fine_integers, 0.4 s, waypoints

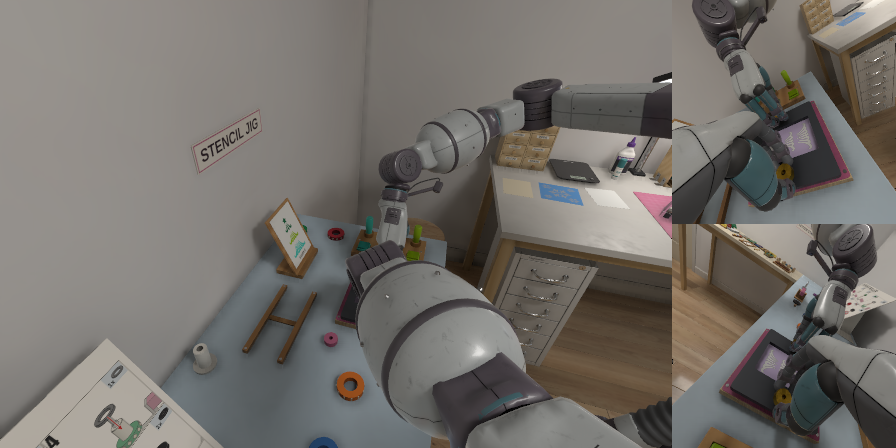R 653 -255 48, -2 0 -100, 17 99 -1, 18, tips 21 38 153, 35 76 155, 9 76 154. L 675 -102 47, 0 1 -100, -7 100 1, 18, tips 21 -38 153, 34 -78 154, 8 -76 154. Base. Camera 694 402 625, 13 -81 -57, -99 -16 1
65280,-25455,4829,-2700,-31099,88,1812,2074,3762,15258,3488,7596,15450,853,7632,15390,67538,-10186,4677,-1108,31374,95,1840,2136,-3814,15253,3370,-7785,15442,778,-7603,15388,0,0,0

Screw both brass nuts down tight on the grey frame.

65175,-25493,4847,-10241,-29594,147,363,2585,7249,13886,3098,5737,14755,780,6054,14646,67388,-10275,4927,6767,30706,-54,376,2568,-7002,13975,3101,-6066,14830,750,-6019,14672,4,-11,4
